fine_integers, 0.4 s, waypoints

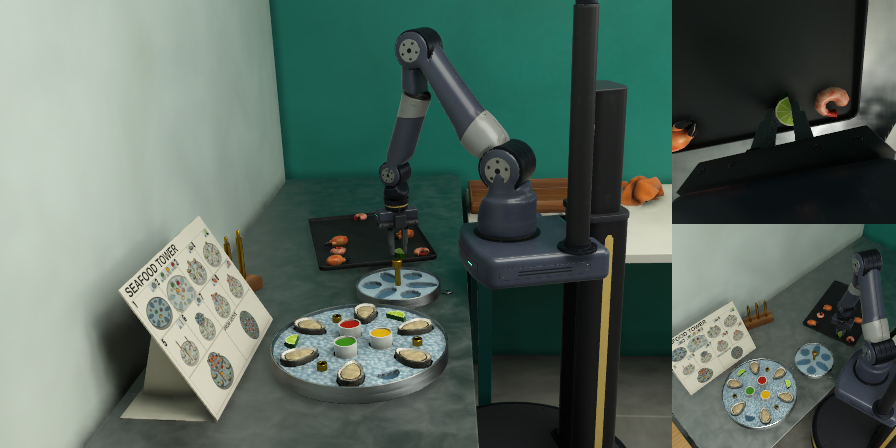R 307 -204 28, 0 0 -100, -100 -8 0, 23. Base. Camera 588 1719 761, -6 -95 -32, -99 8 -7
30684,-20378,2778,23045,-21327,47,2348,0,0,0

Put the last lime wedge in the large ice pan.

30661,-20349,3535,23038,-21336,53,1808,10,-6,4
